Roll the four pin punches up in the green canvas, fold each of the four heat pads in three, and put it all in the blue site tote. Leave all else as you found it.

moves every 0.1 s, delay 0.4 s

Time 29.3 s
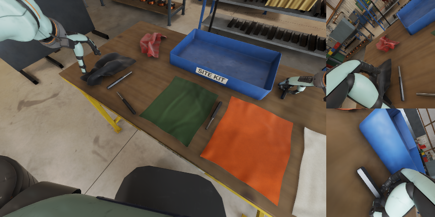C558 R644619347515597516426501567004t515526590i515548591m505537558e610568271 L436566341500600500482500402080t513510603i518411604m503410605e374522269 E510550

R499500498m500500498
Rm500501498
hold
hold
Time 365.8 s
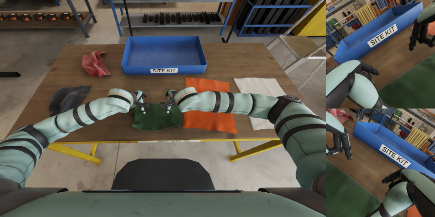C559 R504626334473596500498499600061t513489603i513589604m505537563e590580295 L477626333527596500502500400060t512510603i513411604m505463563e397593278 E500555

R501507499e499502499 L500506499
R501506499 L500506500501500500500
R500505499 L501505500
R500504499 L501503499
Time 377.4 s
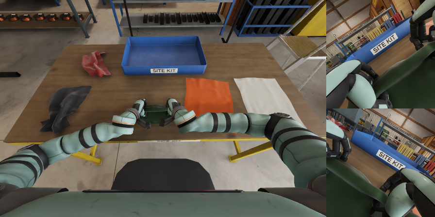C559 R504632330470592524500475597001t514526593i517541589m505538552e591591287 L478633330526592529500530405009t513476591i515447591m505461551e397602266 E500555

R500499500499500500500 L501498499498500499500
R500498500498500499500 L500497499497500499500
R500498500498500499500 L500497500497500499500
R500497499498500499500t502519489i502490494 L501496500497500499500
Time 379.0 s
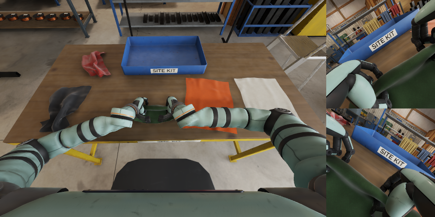C559 R504630329473595515501484599001t514527593i516542590m505538552e590588289 L478631330527595517501518402005t513475592i521452591m505461551e398600269 E500555

hold
hold
L500497499499500500500
R500497499 L500496499
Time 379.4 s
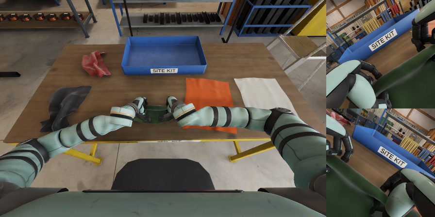C559 R504630329473595514501485599001t514527593i516542591m505538552e590588289 L478631330527595517502517401005t513474592i518451591m505461552e398600269 E500555

L500495499
R500496499 L500495500
R500495500 L500494500
R501494500 L500494500i501513491
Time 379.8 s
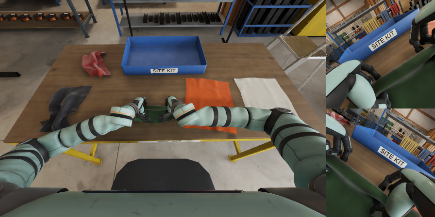C559 R504630329473595514501485599001t514527593i518542591m505538552e590588290 L478631330527595516501516401005t512474592i517451591m505461552e398599270 E500555

R501493500 L500493500
R500493500 L500493500
R500494500t501513493i500492495 L500493501
R500494501i500493496 L500493501
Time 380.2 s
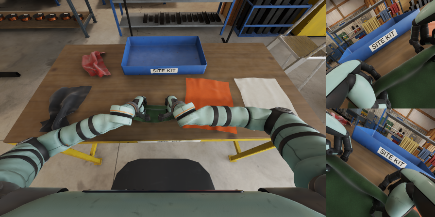C559 R504629330473595514501485599001t514527593i518542591m505538552e590588290 L478630330527595516501516401005t512474592i517451592m505461552e398599270 E500555

R500493501t501511494 L500493501
R500493501 L500492501
R501493501 L500491501
R501493501t502513493i502492495 L500492501
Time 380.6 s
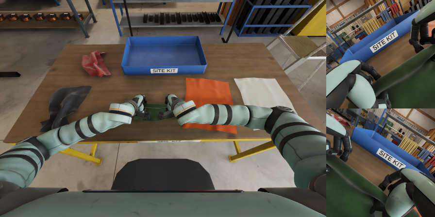C559 R504627330473595514501485599000t514527593i518542591m505538552e590587290 L478628331527595516502516401005t513474592i517451592m505461552e398599271 E500555

R500494501t502514492i502491494 L500493501
Rt502516491i502489493
Rt503517490 L500496499
Rt503519488i503487491
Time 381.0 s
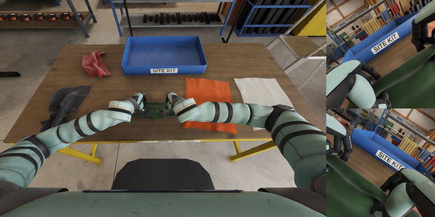C559 R504625331473595514501485599000t514527593i516542591m505538552e590586291 L478625332527595516501516401005t513474592i517451592m505461552e398598272 E500555

hold
Rt503519488
hold
Ri503487491
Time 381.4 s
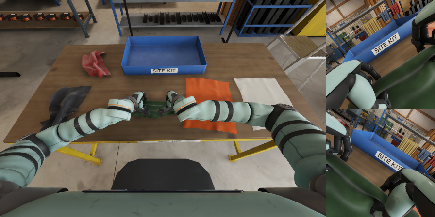C559 R504624332473595514501485599000t514528592i516542591m505538552e590585291 L478624332527595516501516401005t513474592i517451592m505461552e398598273 E500555

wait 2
R501497501 L500496501
R501496503 L500495503
R500495505 L500495505
R500494507e499492506 L499494507
R500494508 L499493508
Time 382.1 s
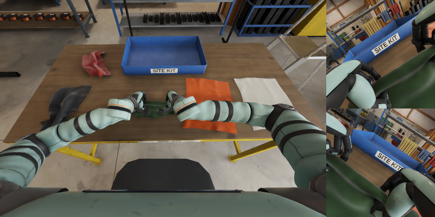C559 R504624332473595514501485599000t514528592i516542591m505538552e590585291 L478624332527595516501516401005t513474592i517451592m505461552e398597273 E500555

R501495508 L500494508501499499500
R501494507 L500494508
R500494507 L500493508
R500494508 L500493508
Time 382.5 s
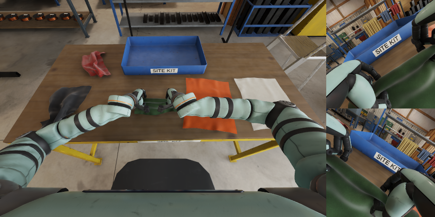C559 R504622335473595514501485599000t514528592i516542591m505538552e590583293 L478623335527595516501516401005t513474592i517451592m505461552e398596274 E500555

R501494508 L500493508
R501494508 L500493508
R500495508 L500494507e500493508
R500495507 L500494507
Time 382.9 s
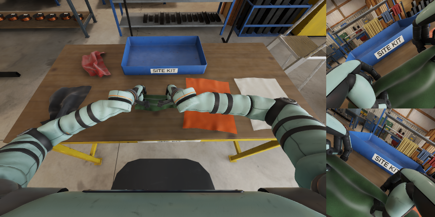C559 R504621339473595514501485599000t514528592i516542591m505538552e589582294 L478621340527595517502517401005t512474592i517451592m505461552e399595277 E500555

R500494507 L500493508
R501494508 L500493508
R501494507 L500494507
R500495506 L500494506
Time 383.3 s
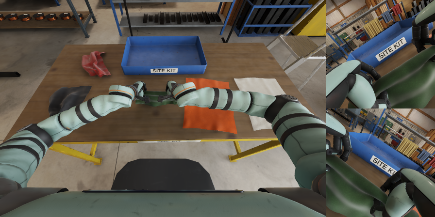C559 R504619343473595514501485599000t514528592i516542591m505538552e589580296 L478620343527595517502517401005t512474592i517451592m505461552e400593279 E500555

R500495505 L499494505
R500496503 L500495504
R501496502 L500496502
R501497501 L500496500
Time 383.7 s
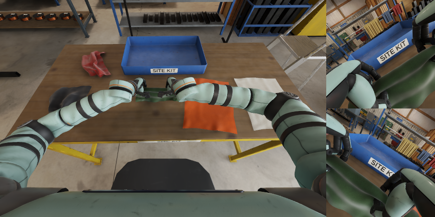C559 R504618347473595514501485599000t514528592i516542591m505538552e588578297 L478618347527595517502517401005t513474592i517451592m505461552e401592282 E500555

hold
hold
hold
hold
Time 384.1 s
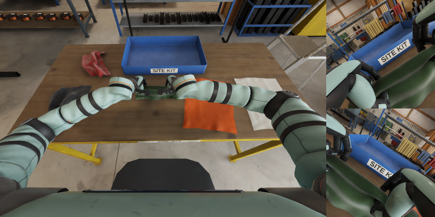C559 R504617349473595514501485599000t514528592i516542591m505538552e588577298 L478618349527595517502517401005t513474592i517451592m505461552e401591283 E500555

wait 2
R500499497 L500498498
R500500496 L499499497
R500502496 L499500496
R500503495e499500500 L499501495
R500503494 L499501494
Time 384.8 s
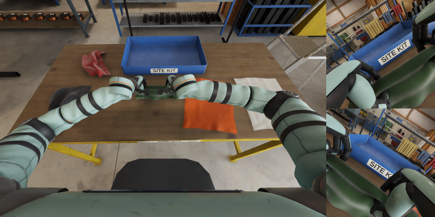C559 R504617349473595514501485599000t514528592i516542591m505538552e587577298 L478617349527595517502517401005t513474592i517451592m505461552e401591283 E500555

R500502494 L499501494
R499502494 L499501494
R499502494 L499501494
R500502493 L499501493
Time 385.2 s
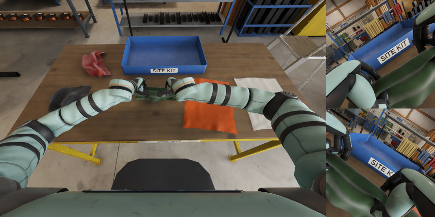C559 R503619348473595514501485599000t514528592i516542591m505538552e587578297 L477619348527595517502517401005t512474592i517451592m505461552e401592282 E500555

R500501493 L499500493
R499501493 L499500493
R499501493 L499500493
R499501492 L499500493
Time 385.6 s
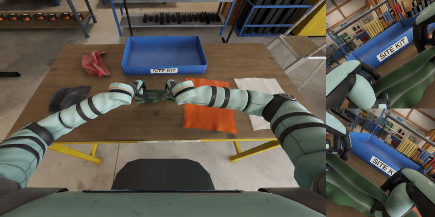C559 R503621346473595514501485599000t514528592i516542591m505538552e587579297 L477621346527595517502517401005t512474592i517451592m505461552e400593280 E500555

R500501492 L499500493
R500501493 L499500493
R500500493 L499499493
R500500493 L499499493
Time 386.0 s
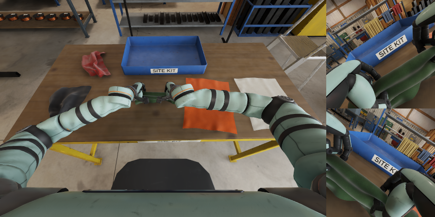C559 R502622343473595514501485599000t514528592i516542591m505538552e587581296 L476622343527595517502517401005t512474592i517451592m505461552e399594278 E500555

R500500493 L499500493
R500500493 L499500493
R500501493 L499499493
R500501492 L499499492
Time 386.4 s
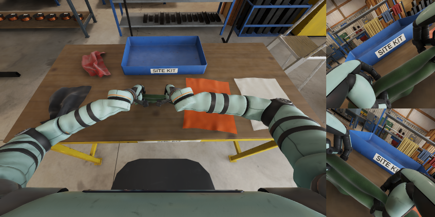C559 R502623340473595514501485599000t514528592i516542591m505538552e587583295 L476623341527595517502517401005t512474592i517451592m505461552e398595276 E500555

R500500492 L499499492
R500500493e500499501 L499499493
R500500493 L500499493
R500500493 L500499494
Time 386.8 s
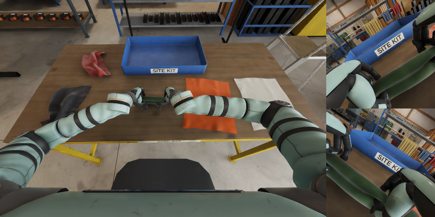C559 R502625338473595514501485599000t514528592i516542591m505538552e587584294 L476625338527595517502517401005t512474592i517451592m505461552e398596274 E500555

R500499494 L499498494
R500499495 L500498495
L500498496
R501499498 Le498496502
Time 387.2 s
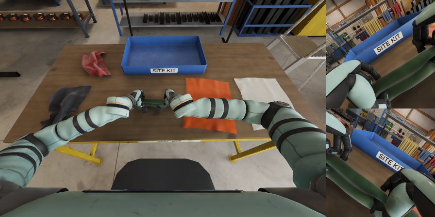C559 R502625335473595514501485599000t514528592i516542591m505538552e587585293 L475625335527595517502517401005t512474592i517451592m505461552e397597272 E500555

R501498498
hold
hold
hold
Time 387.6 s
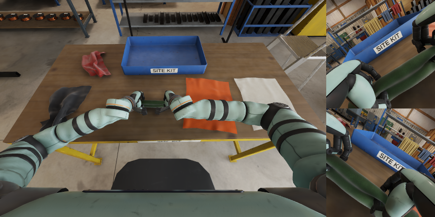C559 R501626334473595514501485599000t514528592i516542591m505538552e587586293 L475626334527595517502517401005t512474592i517451592m505461552e397597271 E500555

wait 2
R500499498 L500498499
R500500498 L500499498
R501501498 L500499497
R501501497 L500499497
R501501497 L500500497
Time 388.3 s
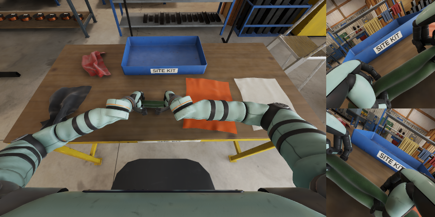C559 R501626334473595514501485599000t514528592i516542591m505538552e587586293 L475626334527595517502517401005t512474592i517451592m505461552e396597272 E500555

R500502497 L500501497
R500502497 L500500498
R501501497 L500500498
R501502497 L500500497
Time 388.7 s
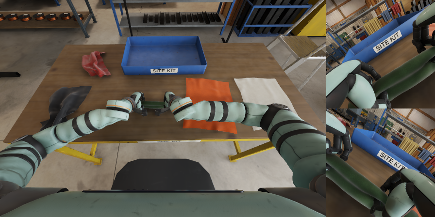C559 R501627333473595514501485599000t514528592i516542591m505538552e587587292 L475627334527595517502517401005t512474592i517451592m505461552e396597271 E500555

R501502497 L500500497
R501502497 L500501498
R500502497 L500501498
R500502498 L500501498
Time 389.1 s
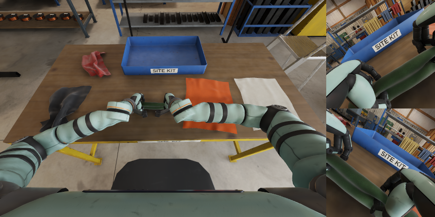C559 R501629333473595514501485599000t514528592i516542591m505538552e587587291 L475629333527595517502517401005t512474592i517451592m505461552e396598270 E500555

R501502499 L500500498
R501502499 L500499498t504480488
L500499499
hold
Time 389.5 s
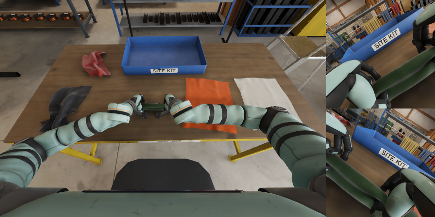C559 R501630332473595514501485599000t514528592i516542590m505538552e587588291 L475630333527595517502517401005t512474592i517451592m505461552e396598270 E500555

hold
R501500499
hold
hold
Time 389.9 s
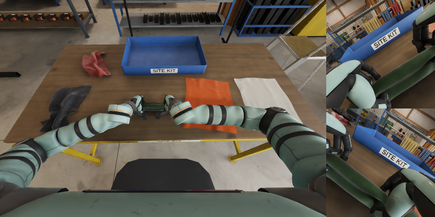C559 R501631332473595514501485599000t514528592i516542590m505538552e587589291 L475631332527595517502517401005t512474592i517451592m505461552e396599270 E500555

hold
hold
R500498499
hold
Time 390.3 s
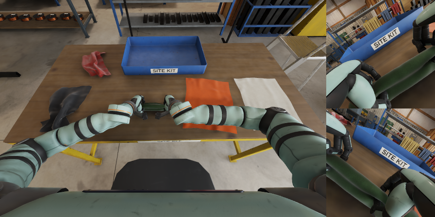C559 R501631332473595514501485599000t514528592i516542590m505538552e587589291 L475631332527595517502517401005t512474592i517451591m505461552e396599269 E500555

hold
R501499499
R500498499
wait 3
Rt503518489i503488492m500500501 L501499499t504481489i501512492
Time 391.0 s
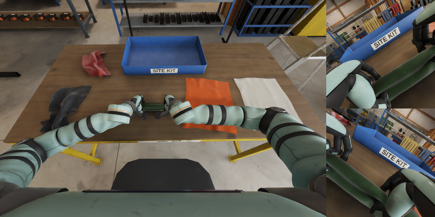C559 R501631332473595514501485599000t514528592i516542590m505538552e587589291 L475631332527595517502517401005t512474592i517451591m505461552e396599269 E500555

Rt501509498i500498501m500500502 Lt503490498i499504500m500502503
Rt500489507i498516508m500499504 Lt501509506i497487507m500503507
Rt499476507i496532510m500499509 Lt500521507i496473508m500501507
Rt499474506i497532508m500499505 Lt500523506i497472506m500500506
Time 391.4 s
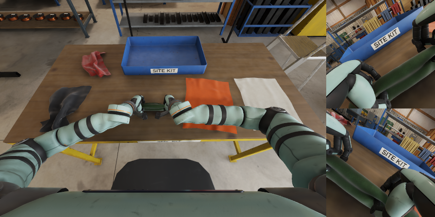C559 R501631332473595514501485599000t514528592i516542590m505538552e587589291 L475631332527595517502517401005t512474592i517451591m505461552e396599269 E500555

R501501499t499480502i498533502m500500505 Li499480503m500500506
Ri500515500m500500503 Lt500510500i500492500
Rt500497500i500504500 Lt500504500i500499500m500500502
R500498499t499499500i500496501 Lt499502500
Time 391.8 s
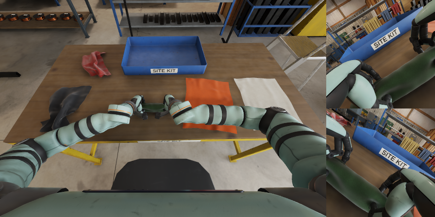C559 R501630332473595514501485599022t514515599i513561600m505537558e587589291 L475631333527595517502517401024t513486599i513435599m505463558e396599269 E500555

hold
Lt500500499
R501499500t501500500i500499500 L500498499t501500500
R501500500 L500498500
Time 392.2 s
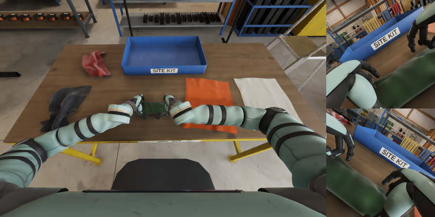C559 R501631332473595514501485599046t513501600i513581600m505537562e587589291 L475631332527595517502517401043t513499600i513422600m505463562e396599269 E500555

R501499500 L500497501
R500498500
R500497501 L500497500
hold
R500497500t499500500 L500497500
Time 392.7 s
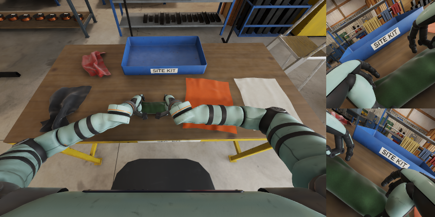C559 R501631332473595514501485599044t513501600i513578601m505537562e587589291 L475631333527595517502517401043t513499600i513422600m505463562e396599269 E500555

R500496500 L500497500
L500496500
R501497499 L500496499
R501496499 L501496499
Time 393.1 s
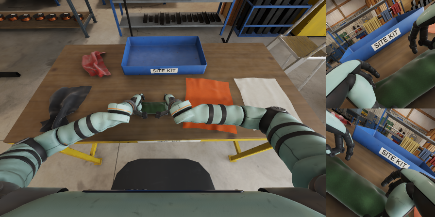C559 R501631333473595514501485599044t513501600i513578601m505537562e587589291 L475630333527595517502517401043t513499600i513422600m505463562e396598270 E500555

R500496499
R500497499 L500497499
hold
L500498499
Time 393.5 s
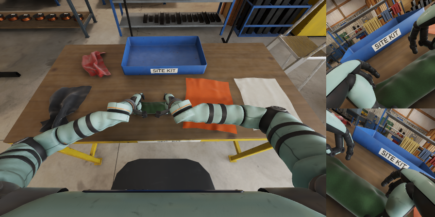C559 R501630333473595514501485599044t512501600i513578601m505537562e587588291 L475629333527595517502517401043t513499600i513422600m505463562e396598270 E500555

hold
hold
hold
hold
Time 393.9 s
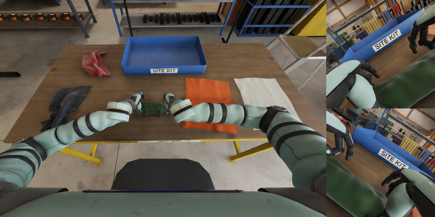C559 R501629333473595514501485599044t512501600i513578601m505537562e587588291 L475629333527595517502517401043t513499600i513422600m505463562e396598270 E500555

hold
R500498499
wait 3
R501492499 L500492499
R502485498 L499485498
R503482498 L499482497
R505482497e504491504 L499481497
R507484495499500499500 L500484495499501501500
R508488493499500498500 L501488493498501502500
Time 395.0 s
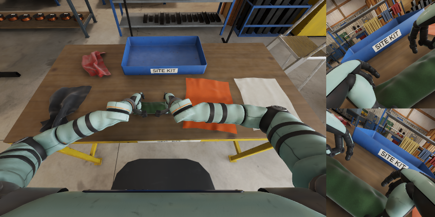C559 R501628333473595514501485599044t512501600i513578601m505537562e587588292 L475628333527595517502517401043t513499600i513422600m505463562e396598271 E500555

R511491491498500497500 L501491491498500503500
R513491488498500496500 L502491488498500504500
R515492485497501495500 L503492485496500505500e505499507
R517493483496501494500 L503493483495500506500
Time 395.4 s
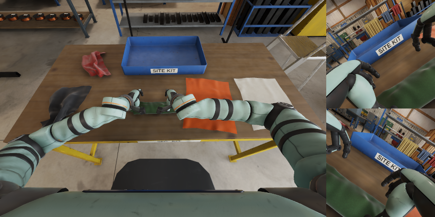C559 R503621332473595514500486599044t512501600i513578601m505537562e589585293 L474621332527595516502516401043t513499600i513422600m505463562e395596272 E500555

R518494481495500493500 L503494481495500507500
R520495480495500493500 L503495480494501508500
R520496480495501493500 L503496481495501508500
R518497482496501493500 L503497482495500507500
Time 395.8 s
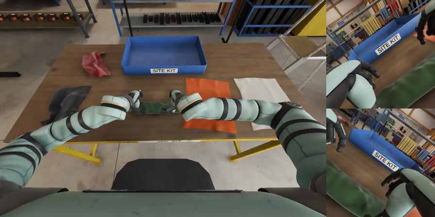C559 R509617327479597511500489599044t512501600i513578601m505537562e593583292 L475617327522597512501512401043t513499600i513422600m505463562e397596274 E500555

R513498486497501494500e505493501 L503498485496500505500
R509499490497500496500e504494502 L502499490497500504500
R505499494498500498500 L500499494
hold
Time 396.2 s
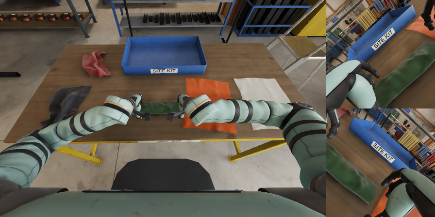C559 R518616318489599504500496600044t512501600i513578601m505537562e597581290 L475616319511599504499505400043t513499600i512422600m505463562e402598276 E500555

hold
hold
hold
hold
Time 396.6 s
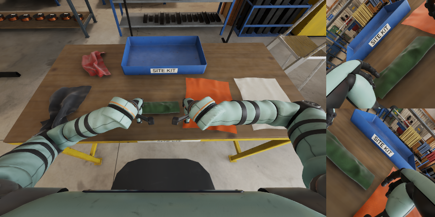C559 R522615314494600500500500600044t512501600i513578601m505537562e599579290 L476615314505600500499500400043t513499600i513422600m505463562e405600277 E500555

Lt500501501i501498502m500500505
Lt500504503i502494504m499497520
Lt500509503i504493504m498478537
Lt501509503i505491502m498458537
Lm499450524
Lt500503500m500469508
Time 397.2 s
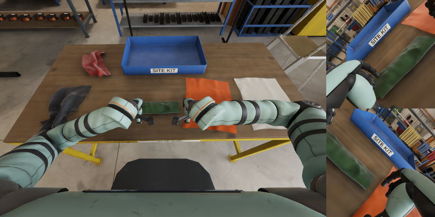C559 R523615314495600500501500600044t512501600i513578601m505537562e599579290 L476615314505600500499500400044t513500601i513421601m505463565e406600277 E500555

Lm500482500
hold
Lt499501500
Lm500498500
